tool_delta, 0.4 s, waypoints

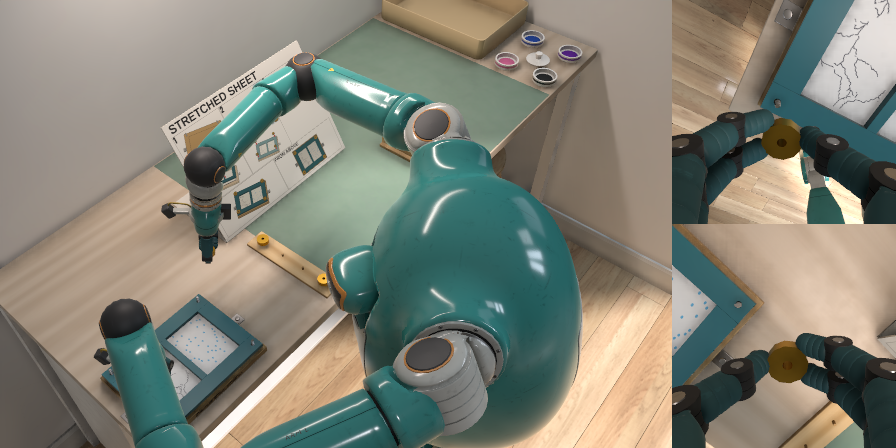R -280 1061 883, -13 99 0, -11 -1 99, 17, tips 0 -17 145, 12 16 147, -12 18 145. L -329 1081 563, 0 100 -2, 28 1 96, 17, tips 0 18 145, 12 -15 146, -12 -18 147. Base. Camera 1990, -1 74 67, 100 2 0

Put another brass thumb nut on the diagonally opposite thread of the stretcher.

R519446516502487496485t500513495i500485494m500493498 L499499499500501500485t500486495i500509497m500513496 B500500500
